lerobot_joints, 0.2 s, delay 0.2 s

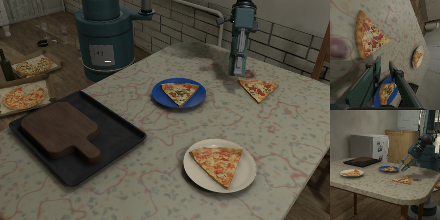R joints -62 31 146 -35 78 -17, 545 604 86, 60 -9 -80, 79 -10 60, 29. Torso joints 52. Camera 1551 373 652, -80 -3 -60, -4 100 0
{"j1.pos": -62.0, "j2.pos": 30.8, "j3.pos": 145.6, "j4.pos": -35.4, "j5.pos": 78.2, "j6.pos": -17.0, "grip.pos": 18, "t1.pos": 51.7}

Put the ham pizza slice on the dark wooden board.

{"j1.pos": -67.6, "j2.pos": 34.0, "j3.pos": 142.5, "j4.pos": -34.6, "j5.pos": 82.4, "j6.pos": -10.8, "grip.pos": 18, "t1.pos": 51.7}
